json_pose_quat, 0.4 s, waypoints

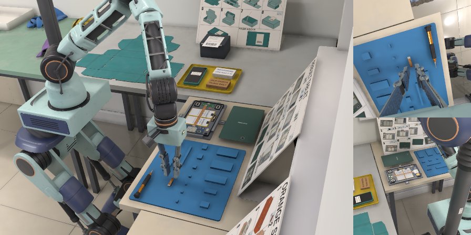R 481 -150 827, -1 0 -100, -100 0 1, 18. Base. Camera 889 -959 1642, -35 75 -57, 93 37 -8
{"arm": {"position": [0.481, -0.150, 0.827], "rotation": [0.001, 0.708, -0.706, -0.004], "gripper": 0.018}, "base": [0.000, 0.000, 0.000]}

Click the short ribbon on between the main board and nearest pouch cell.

{"arm": {"position": [0.482, -0.168, 0.821], "rotation": [0.001, 0.708, -0.707, -0.001]}}
